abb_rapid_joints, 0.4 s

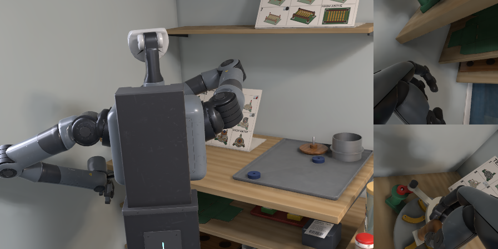R joints 100 37 -94 108 62 -74 104, 565 70 953, -2 1 -100, 100 -9 -2, 22, tips 18 28 123, 25 65 124, 6 67 124, -13 42 57. L joints -6 76 -48 131 -2 -54 85, 400 259 722, 0 0 -100, -100 -9 0, 16, tips 18 -24 107, 26 -69 109, 6 -44 75, -13 -40 67. Torso joints 596. Base. Camera -1278 -101 1530, 96 1 -29, -1 -100 -7
T_ROB_R: MoveAbsJ [100.1,37.3,-94.0,107.8,62.3,-74.3,104.2], vmax, fine, tool0;
T_ROB_R: g_MoveTo 21.8;
T_ROB_R: Set_thumb [18.0,27.8,122.9];
T_ROB_R: Set_index [25.2,65.2,124.3];
T_ROB_R: Set_middle [5.6,67.0,124.0];
T_ROB_R: Set_ring [-13.5,42.1,56.7];
T_ROB_L: MoveAbsJ [-5.7,75.6,-48.1,131.4,-2.1,-53.9,84.6], vmax, fine, tool0;
T_ROB_L: g_MoveTo 15.9;
T_ROB_L: Set_thumb [17.5,-24.0,107.4];
T_ROB_L: Set_index [26.0,-68.8,109.0];
T_ROB_L: Set_middle [5.6,-43.9,74.9];
T_ROB_L: Set_ring [-13.1,-40.4,66.6];
Set_torso [596.2];
Set_base [0.0,0.0,0.0];

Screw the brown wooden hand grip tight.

T_ROB_R: MoveAbsJ [101.3,29.0,-93.1,99.7,70.3,-90.0,123.3], vmax, fine, tool0;
T_ROB_R: g_MoveTo 19.3;
T_ROB_R: Set_thumb [17.4,27.2,123.0];
T_ROB_R: Set_index [25.2,66.1,124.2];
T_ROB_R: Set_middle [5.6,67.5,123.9];
T_ROB_R: Set_ring [-13.4,42.2,56.6];
T_ROB_L: MoveAbsJ [-5.3,75.3,-48.3,131.5,-1.9,-54.4,84.4], vmax, fine, tool0;
T_ROB_L: g_MoveTo 16.1;
T_ROB_L: Set_thumb [17.6,-23.8,107.4];
T_ROB_L: Set_index [26.3,-68.1,109.0];
T_ROB_L: Set_middle [5.6,-44.0,74.2];
T_ROB_L: Set_ring [-13.1,-40.4,66.7];
Set_torso [595.2];
